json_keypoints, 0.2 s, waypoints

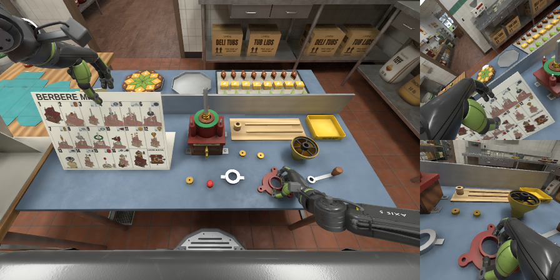R 328 -240 10, 20 45 -87, 91 -41 0, 30, tips 17 16 108, 16 77 108, 6 45 62, -10 42 56, -22 42 51. L 442 275 343, 0 0 -100, -100 0 0, 42, tips 15 -18 125, 24 -75 126, 6 -75 125, -9 -40 66, -21 -39 60. Base. Head 0 54. Camera 93 1 617, 58 0 -81, 0 -100 0
{"right": {"points": [304.0, -294.3, 114.5, 305.8, -229.8, 10.3, 351.2, -250.0, 10.4], "thumb": [16.7, 16.3, 107.6], "index": [15.9, 76.7, 108.3], "middle": [6.0, 45.2, 62.4], "ring": [-10.5, 42.3, 56.0], "little": [-22.0, 42.0, 50.9]}, "left": {"points": [441.5, 275.1, 462.5, 410.4, 274.5, 342.5, 472.9, 274.6, 342.5], "thumb": [14.9, -17.8, 124.8], "index": [24.2, -75.2, 125.7], "middle": [6.1, -75.5, 125.2], "ring": [-9.4, -40.0, 65.6], "little": [-21.4, -38.7, 59.7]}, "base": [0.0, 0.0, 0.000], "head": [0.002, 0.949]}

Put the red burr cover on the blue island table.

{"right": {"points": [304.3, -294.0, 109.3, 302.6, -228.7, 4.9, 352.8, -250.7, 4.7], "thumb": [15.9, 12.9, 112.2], "index": [14.9, 80.1, 109.1], "ring": [-10.7, 42.6, 55.6], "little": [-21.4, 41.3, 51.0]}, "left": {"points": [442.5, 275.2, 462.3, 411.2, 274.1, 342.3, 473.6, 274.7, 342.3], "thumb": [14.6, -18.4, 124.5], "index": [23.6, -75.1, 125.0], "middle": [6.0, -75.6, 125.3], "ring": [-9.5, -40.4, 65.7], "little": [-21.2, -39.5, 59.8]}, "base": [-0.2, 0.1, 0.000], "head": [-0.002, 0.949]}
